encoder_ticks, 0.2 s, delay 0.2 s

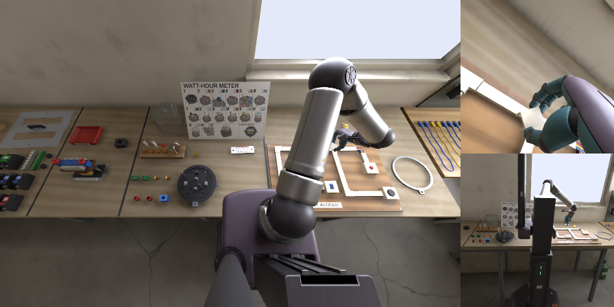R joints 18 62 -52 98 96 62 -115, 412 -358 944, -11 1 -99, 99 -1 -11, 28, tips 15 25 124, 24 67 125, 6 68 125, -10 43 56, -22 41 51. Torso joints 793. Base. Head 0 63. Camera 6 152 1659, 45 0 -89, 0 -100 0
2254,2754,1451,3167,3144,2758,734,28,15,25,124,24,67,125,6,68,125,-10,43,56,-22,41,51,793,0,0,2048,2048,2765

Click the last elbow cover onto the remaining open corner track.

2362,2866,1411,2917,3118,2657,1150,13,17,45,118,23,57,122,6,58,122,-10,43,56,-22,41,51,793,0,0,2048,2047,2763
